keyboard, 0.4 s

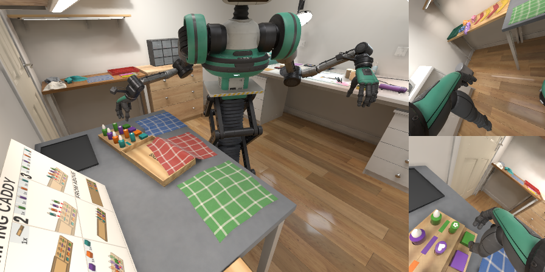R -438 434 915, -12 99 -12, -78 -2 63, 37, tips 14 21 124, 24 73 125, 6 73 125, -10 40 66, -21 40 59. L 687 322 834, 0 100 0, 17 0 99, 96, tips 15 12 123, 21 -106 124, 4 -106 125, -13 -107 122, -28 -104 102. Base. Camera 512, -1 52 85, 100 2 0

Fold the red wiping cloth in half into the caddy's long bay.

R> d3 r22 w8 i4 q10 l3 x1
